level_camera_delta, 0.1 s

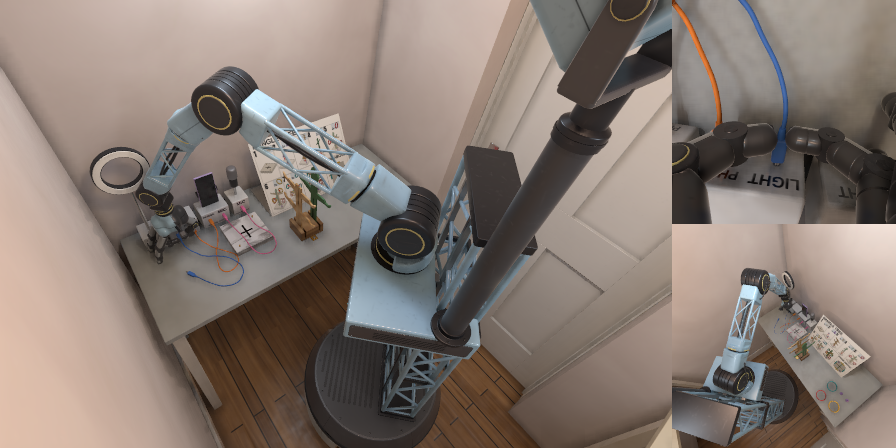R -494 1064 838, 1 100 10, -75 7 -65, 6, tips 0 -18 158, 30 94 176, 0 11 160, -30 95 176. Camera 1902, 5 74 67, 100 -7 0

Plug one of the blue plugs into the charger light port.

R495499504500496500494t500513493i500500500m500479486r500499500
